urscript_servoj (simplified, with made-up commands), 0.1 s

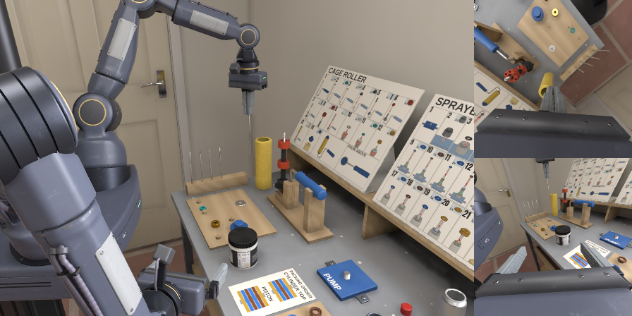R joints 44 43 -4 116 53 69 12, 348 -214 954, 25 93 -26, 97 -26 0, 110. L joints 7 22 -3 86 -20 69 55, 480 337 1096, 0 0 -100, -85 52 0, 2. Torso joints 590. Base. Camera 441 -776 1424, 0 92 -40, 100 -1 -3
right: servoj([0.7728, 0.7545, -0.0673, 2.0263, 0.9188, 1.2117, 0.2037])
right: rq_move(0)
left: servoj([0.1183, 0.3860, -0.0556, 1.5061, -0.3419, 1.2100, 0.9653])
left: rq_move(249)
set_torso([0.590])
set_base([0.000, 0.000, 0.0000])

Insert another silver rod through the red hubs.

left: servoj([0.0500, 0.4308, -0.0378, 1.3536, -0.3362, 1.3394, 1.0093])
left: rq_move(255)
